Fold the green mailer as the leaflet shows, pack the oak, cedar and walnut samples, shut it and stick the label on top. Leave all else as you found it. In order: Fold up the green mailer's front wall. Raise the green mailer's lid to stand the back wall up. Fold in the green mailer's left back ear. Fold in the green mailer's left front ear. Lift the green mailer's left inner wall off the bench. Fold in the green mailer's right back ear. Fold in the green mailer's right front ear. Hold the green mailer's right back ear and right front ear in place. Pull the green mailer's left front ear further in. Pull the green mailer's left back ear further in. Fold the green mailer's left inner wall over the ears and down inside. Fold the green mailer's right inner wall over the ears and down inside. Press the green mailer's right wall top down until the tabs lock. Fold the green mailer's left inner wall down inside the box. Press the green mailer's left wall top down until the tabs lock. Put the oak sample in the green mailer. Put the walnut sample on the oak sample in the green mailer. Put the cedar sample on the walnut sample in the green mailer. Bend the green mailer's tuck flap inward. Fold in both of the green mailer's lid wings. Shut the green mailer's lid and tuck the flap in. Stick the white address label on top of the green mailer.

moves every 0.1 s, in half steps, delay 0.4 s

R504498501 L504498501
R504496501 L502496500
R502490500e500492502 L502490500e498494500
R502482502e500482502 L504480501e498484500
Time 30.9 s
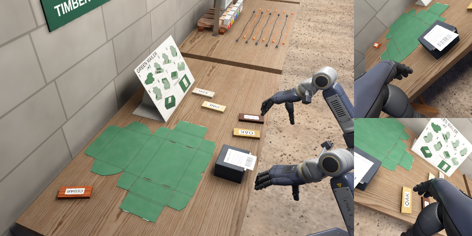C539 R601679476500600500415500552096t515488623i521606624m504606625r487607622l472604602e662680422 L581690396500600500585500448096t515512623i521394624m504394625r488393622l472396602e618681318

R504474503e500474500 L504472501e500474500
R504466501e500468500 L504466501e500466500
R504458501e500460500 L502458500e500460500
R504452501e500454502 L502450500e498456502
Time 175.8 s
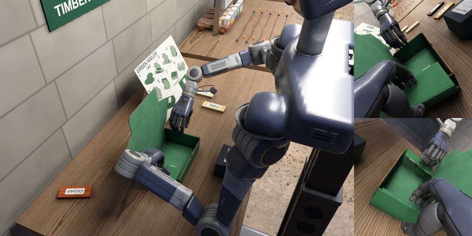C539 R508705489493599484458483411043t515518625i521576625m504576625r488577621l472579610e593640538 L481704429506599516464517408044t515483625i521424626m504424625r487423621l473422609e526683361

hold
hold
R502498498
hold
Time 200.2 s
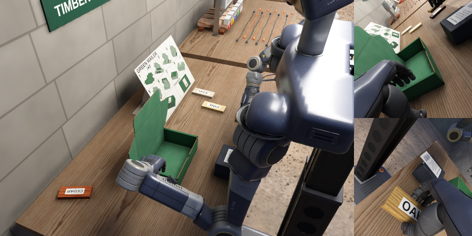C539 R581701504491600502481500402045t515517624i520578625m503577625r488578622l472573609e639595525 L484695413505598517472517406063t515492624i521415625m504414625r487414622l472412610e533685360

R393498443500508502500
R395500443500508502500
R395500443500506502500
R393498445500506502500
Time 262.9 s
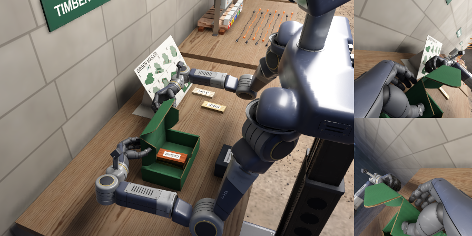C539 R490680490516526405402497483040t515518625i521573626m504574625r487575621l473576609e579672519 L471679438574526562564503423041t515481624i521426626m504426625r487425622l472423609e521678362

R549534481517500547500 L551534482517500547500t501496500i500501500m500501500r500505500l500505500
R543540482519500547500t500501500r500496500l500496500 L545542485517502547500t501493499i500503500m500502500
R539546484519498547500t500505500i499498500m500499500r500495500l500495500 L539548486517502547500
R532552487519498547500t500506500i499497500m500498500 L534554487517500547500i500504500r500501500
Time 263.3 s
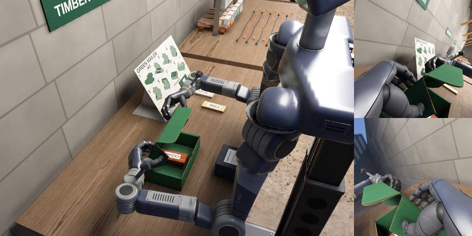C539 R501685485504541409408466481039t515520624i521575625m504574625r487575621l473576609e591680509 L482685434562542567558534426041t515481624i521425625m504426625r487425622l472423609e537684365

R524548490516500541500r501500500e511508469 L526550492516500543500t500497500m500502500l500501500
R513528494509500524500t501503500i500498500l500499500e506504489 L513530496509502524500t500499500i500501500l500502500
R505510497m500498500l500498500
Rt501501500r499500500 Lt501500500m500502500l500502500
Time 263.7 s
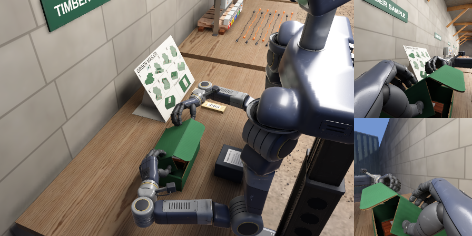C539 R508693483489551415423442475039t515520624i521574625m504574625r487572621l473573610e597685494 L490693431547550572543559431037t515478624i521426625m504426625r487428622l472428609e550687371

hold
R501494504499498496500t501501500m500499500 L498494498497498495500m500501500r500501500
R499478518495498483500t500501500m500499500r501500500 L492476489493496481500t500499500m500500499r500501500l500499500
R495462536489498468500t500499500i500501500m500501500r501501500l500502500 L481460479487496464500t500501500i500499500m500499500r500499500l500498500
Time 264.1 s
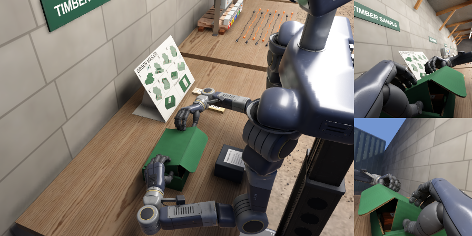C539 R511700482478553418436429471034t515523624i521572625m504573625r488572621l473570610e598687489 L493700430537553576530571436035t514477624i521428625m504427625r487428622l472430609e554688373

R490450549486498457500t500497500i500503500m500503500r501503500l500504500 L464454468485498455500t500503500i500497500m500497500r500497500l500496500
R490440551492504458500 L454464471481498455500t500504500i500496500m500495500r500496500l500495500
R496420528514516472500t500497500l500507500 L451494486478498460500t500506500i500494500m500494500r500493500l500493500
R504402499536526487500t500498500i500501500e523498497 L455524501477496468500t500514500i500487500m500487500r500487500l500483500e450486468
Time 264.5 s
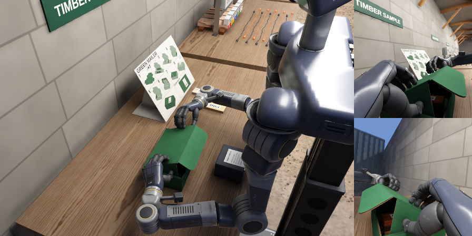C539 R511697484484553416430435472034t515523624i521571625m504573625r488572621l473570610e598686492 L491697428541552575537565434035t515478624i521428625m504427625r487428622l473430609e553688373

R509394479549530495500t500498500i500501500r499501500 L459538506476494472500t500520500i500481500m500482500r500484500l500479497
R506400462553530498500 L460542508476494474500r500484500
R493430428549528499500 L460542512476496474500t501510500
R480462396543524498500 L459544514475496476500
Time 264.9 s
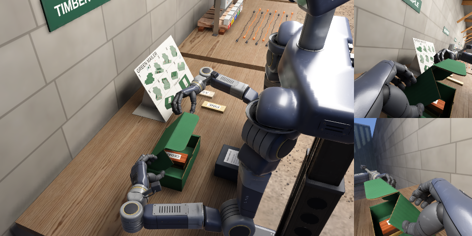C539 R509685492494555417415453476040t515520624i521574625m504576625r488575621l472575610e597683502 L483692424555548569554542427044t514481624i521423625m504422625r487423622l473424609e543686367

R474482381538522500500 L471544518479496481500
R474490381534520501500e444488532 L487542520484496485500
R476492391530518501500e415464568 L503532519
R479492402528516500500e375440578 L511522518
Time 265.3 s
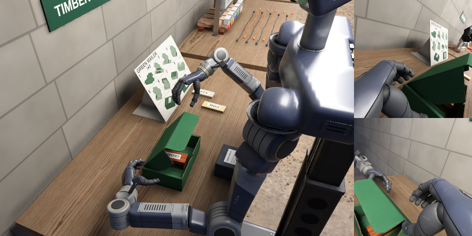C539 R508666482479584450408466480042t514518624i521575625m504576625r487576621l472578610e599683502 L473702426564547561563513424082t515502624i521405625m504405625r487404622l473407608e532683362

R478494406526516500500e340422554 L514518516
R476496405526516502500e320408515 L512516514
R478494410524514502500e329406478 L510514512
R489494442514510502500e397438470 L507510507500500500500
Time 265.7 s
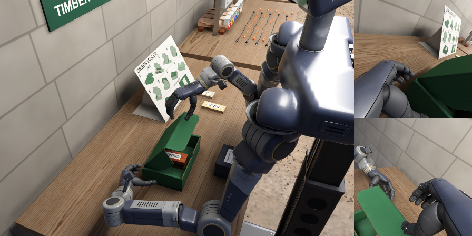C539 R503665461475593473406471484042t514518624i521575625m504576625r487576621l472578610e587679510 L470709429567547558565500424083t515502624i521405625m504404625r487404622l473407608e526681362

R499496478
hold
hold
hold
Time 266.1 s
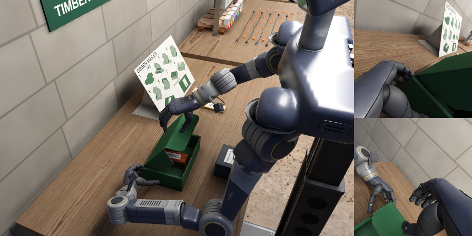C539 R497663440473596497404473490042t514518624i521575625m504576625r487576621l473578610e551661514 L472714433567547558565500424083t515502624i521405625m504404625r487404622l473407608e528681364

hold
hold
hold
L502498500
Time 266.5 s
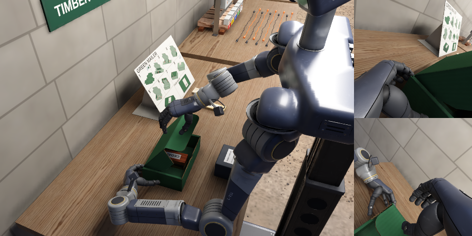C539 R497663439472596498404472491042t514518624i521575625m504576625r487576621l473578610e546658512 L473714433567547558565500424083t515502624i521405625m504404625r487404622l473407608e528681364

hold
hold
L502498500
R502504500t501503500m500499500r500499500l500498500 L506498503
R504516499t501507500i500497500m500498500 L511498506
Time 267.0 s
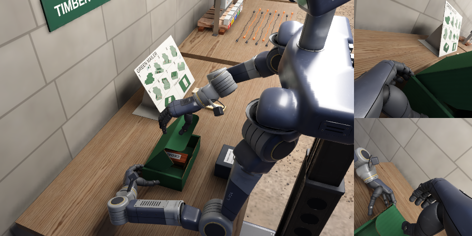C539 R497663439473596497404472491042t514518624i521575625m504576625r487576621l473578610e546658512 L472714433567547558565500424083t515502624i521405625m504404625r487404622l473407608e528681364

R504524499t501502500i500499500m500499500 L515498508500502500500
R504524499500502502500t500498500 L517498509
R504524499 L515498506500502500500
R504524499500502502500t500498500
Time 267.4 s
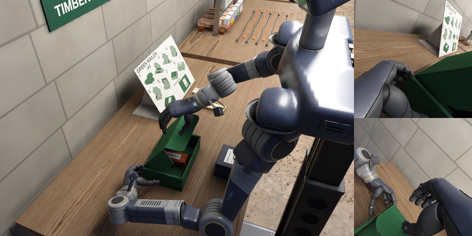C539 R497664439473596497404472490040t515520624i521575625m504575625r487576621l472577610e547658512 L473714433567547558565500424083t515502624i521405625m504404625r487404622l473407608e528681364

R502530500
R496538501500500502500e523510512
R491544505e524510516
R485546508500500502500e526510514 L502500502i501501501
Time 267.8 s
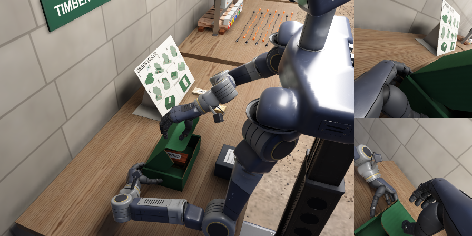C539 R497670439472596497404472491039t515520624i521574625m504574625r487575621l472577610e550661512 L475713435568547557564500423083t515502624i521404625m504404625r487404622l473407608e530682364

R487546508501500506500t499502500
R495546505500500510500
R508546501500500516500t498504500
R518546499499500522500t498505500 Li500504501
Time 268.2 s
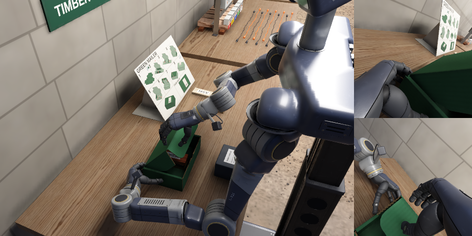C539 R496678439471596497405471492041t516518624i521574625m504574625r487575621l472577610e554664514 L475713435568547557564500423084t515502624i521403625m504404625r487404622l473407608e530682364

R525546496498500524500t498505500e549516514 Li500505501
R525548496498500524500i500499500m500499500r500494500l500495500e539508512
R523548495499500522500t500507499i500496500m500498500e531506509 Li500506501
R519550497497500520500e521504505
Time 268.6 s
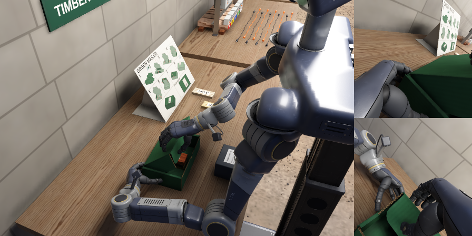C539 R495686439465594497407465492043t516517624i521574625m504574625r487575621l472577610e562668516 L475714435567547557565500424085t515502624i521401625m504404625r487404622l473407608e530682365

R514540498498500514500t500506499i500496500 Li501507500
Rt500505499i500497500
Rt499504499 Li501507501
R500504502i500498500m500499500
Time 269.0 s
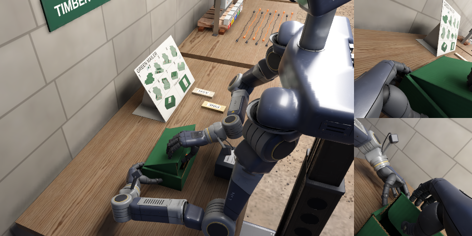C539 R500696438449586496414449492041t516518625i521575625m504574625r487571621l472573610e571670518 L475713435567547557565500424085t515502624i521402625m504404625r487404622l473407608e530682365

hold
Li500507501
hold
R497500504501502492500t499503500i500499500 Li500508501
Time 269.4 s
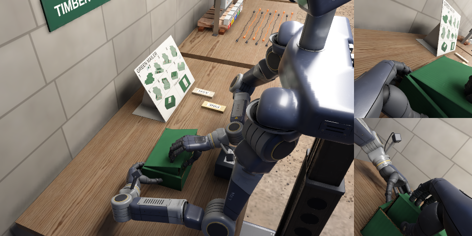C539 R502701437444583495418444493042t517517624i521575626m504574625r487569621l472572610e573671519 L475714435567547557565500424084t515502624i521403625m504404625r487404622l473407608e530682365

R495496505503502480500t500499500i500501500m500501500
R497494506504500474500t500499500i500502500m500502500r500502500l500502500
R499496504504500472500t499498500i500503500m500503500r500504500l500504500
R504500503502500472500t498499500i500504500m500504500r500505500l500505500
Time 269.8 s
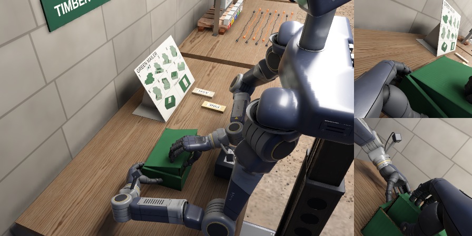C539 R502701437444583495418444493043t517516624i521575626m504574625r487569621l472572610e573671518 L475714435567547557565500424084t515502624i521403625m504404625r487404622l473407608e530682365

R506506501502500474500t497495500i500509500m500510500r500512500l500513500 Li500508501
R508510501503500478500t497488499i500515499m500514500r500518500l500517498
R510514500503500482500t498490499i500515499m500515499l500514498 Li500506501
R510516500502500484500t499496500i500511499m500511499
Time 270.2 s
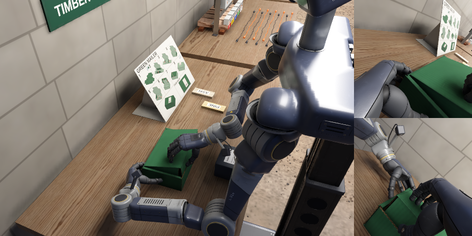C539 R502700438461592497408460492052t519511625i521578626m504577625r487572621l472574610e572671517 L475714435567547557565500424084t515502624i521404625m504404625r487404622l473407608e530682365

R510516500502500488500r500503500 Li500504501
R510518500501500492500i500501500m501502500
R508518501t500501500i500498500m501499501 Li500503501
R508516501i500497501m501497501
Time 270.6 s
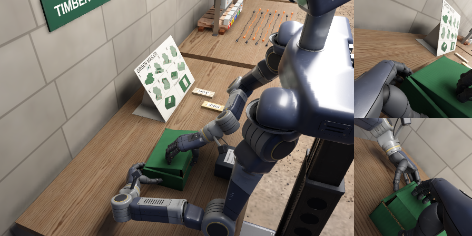C539 R504702438474597498404474491078t515501624i521594625m504594625r487590621l472592608e570672515 L475714435567547557565500424082t515502624i521407626m504404625r487404622l473407608e530682365

R506514501i500496501m500495501
R504512501i500495501m500494501 Li500502500
R504512501i500495500m500493501
R504512501i500496500m500492501 Li500501500
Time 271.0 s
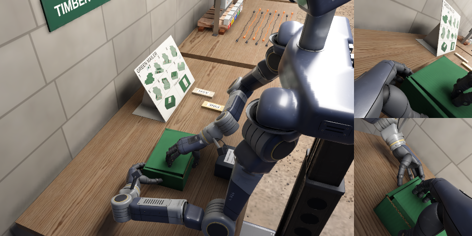C539 R505706438478598499403478491080t515503624i521597624m504598624r487591622l472593608e570673514 L475714435567547557565500424082t515502624i521406626m504404625r487404622l473407608e530682365

R504512501m500492501
R504514501m500491501 Li500499500
R504518501m500490501
R504520501m500489501
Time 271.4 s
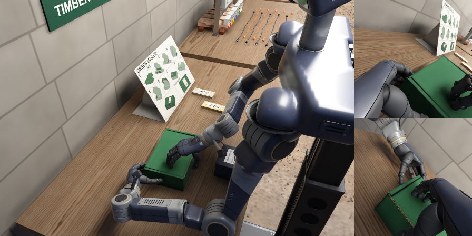C539 R505708438478598499403478491076t515503624i521591625m504596625r487591622l472593608e571673515 L475714435568547557564500423082t515502624i521407626m504404625r487404622l473407608e530682365

Rm500488501
Rm500487501
Rm500486501 Li500500499
R506518501500500490500m500486501
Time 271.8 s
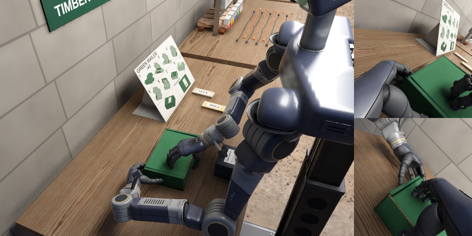C539 R505708438476597498403476491075t515503624i521591625m504596625r487591622l472593608e571673515 L476714435568547557564500423083t515502624i521405626m504404625r487404622l473407608e530682365

Rm500485501 Li500499499
Rm500484501 Li500499500
Rm500483501e509508491
Re534524479
Ri500499501m500482500e550534467
